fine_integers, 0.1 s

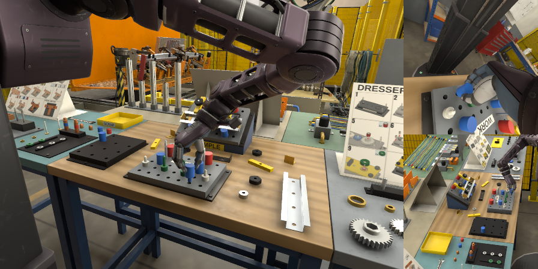R 276 -187 73, -1 1 -100, -70 71 2, 18, tips 12 20 105, 20 51 105, 6 50 105, -9 36 47, -18 35 43. Base. Camera -230 -433 366, 87 36 -34, 39 -92 2
27567,-18738,7282,11902,-28979,-276,1766,1235,2012,10463,2050,5121,10525,569,4955,10541,-864,3627,4723,-1822,3470,4311,0,0,0

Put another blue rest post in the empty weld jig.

27576,-18732,6993,11932,-29053,-290,267,1266,3523,10065,1910,4503,10316,485,4109,10141,-891,3571,4677,-1781,3429,4347,-9,-8,-1
